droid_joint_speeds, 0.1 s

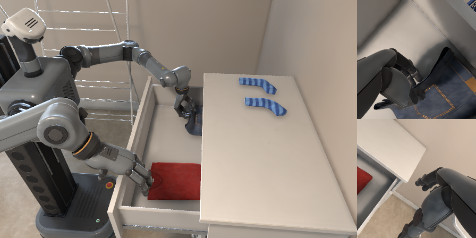R joints 57 120 -33 111 110 -70 21, 499 -431 362, 0 0 -100, 100 0 0, 96, tips 17 -13 122, 29 106 123, 6 107 125, -18 107 121. L joints 64 56 -60 97 80 -88 -131, 644 197 64, 65 -5 -75, 75 -3 66, 16, tips 17 -31 123, 25 -63 124, 6 -63 125, -14 -61 121. Torso joints 530. Camera 673 -822 931, -7 74 -67, 100 9 -1

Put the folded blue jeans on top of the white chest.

[-0.01, -0.03, 0.00, -0.01, -0.02, 0.00, 0.00, 0.00, 0.000, 0.000, 0.000, 0.000, 0.000, 0.000, 0.000, 0.000, 0.000, 0.000, 0.000, 0.000, 0.23, 0.23, -0.06, 0.52, 0.17, -0.04, 0.41, 0.98, 0.000, 0.000, 0.000, 0.000, 0.000, 0.000, 0.000, 0.000, 0.000, 0.000, 0.000, 0.000, 0.003]
